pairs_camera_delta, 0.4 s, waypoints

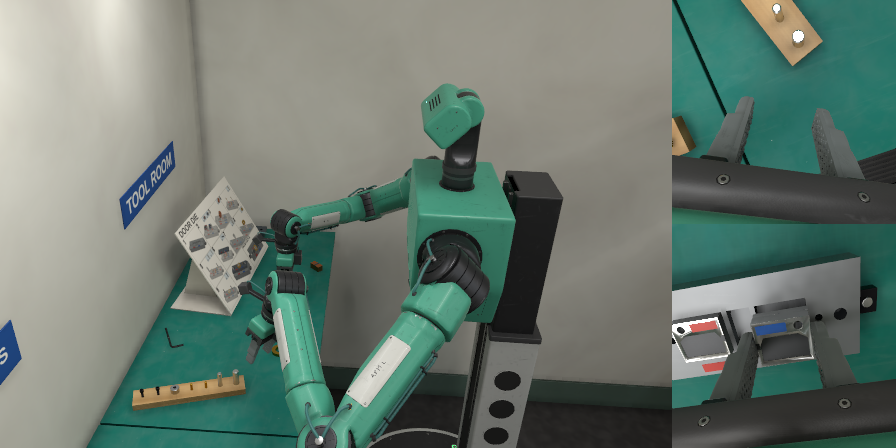R -150 182 1816, -2 88 47, 6 -47 88, 44. L -181 303 1390, -35 79 50, 57 -25 79, 49. Base. Camera 1071, 3 -89 -46

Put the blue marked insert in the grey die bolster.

R: position x=-3 y=+8 z=+5 rotation rx=+0.0 ry=+0.5 rz=+0.2 grip=-10 | L: position x=+0 y=+0 z=+0 | base forward=+0 left=+0 turn_left=+0.0
